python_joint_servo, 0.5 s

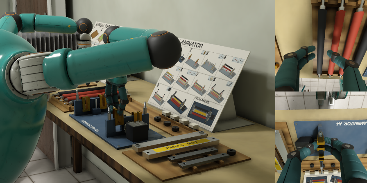R joints 119 69 -72 134 101 -86 1, 373 -118 896, 5 4 -100, -2 100 4, 12, tips 0 -15 144, 12 14 146, -12 14 146. L joints 102 97 -72 101 -79 86 -62, 490 411 873, 0 0 -100, -1 -100 0, 30, tips 0 24 145, 12 -23 146, -12 -23 146. Torso joints 362. Base. Camera -274 -1378 1308, 48 84 -24, 87 -50 0
right.servo_j([2.076, 1.205, -1.249, 2.340, 1.766, -1.501, 0.018])
right.gripper.move(0.012)
right.move_thumb(0.000, -0.015, 0.144)
right.move_index(0.012, 0.014, 0.146)
right.move_middle(-0.012, 0.014, 0.146)
left.servo_j([1.773, 1.702, -1.253, 1.768, -1.371, 1.501, -1.082])
left.gripper.move(0.030)
left.move_thumb(0.000, 0.024, 0.145)
left.move_index(0.012, -0.023, 0.146)
left.move_middle(-0.012, -0.023, 0.146)
torso.move(0.362)
base.move(0.000, 0.000, 0.000)

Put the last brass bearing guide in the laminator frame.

right.servo_j([2.049, 1.198, -1.263, 2.351, 1.728, -1.487, 0.029])
right.gripper.move(0.000)
right.move_thumb(0.000, -0.002, 0.139)
right.move_index(0.012, 0.002, 0.141)
right.move_middle(-0.012, 0.003, 0.142)
left.move_middle(-0.012, -0.024, 0.146)
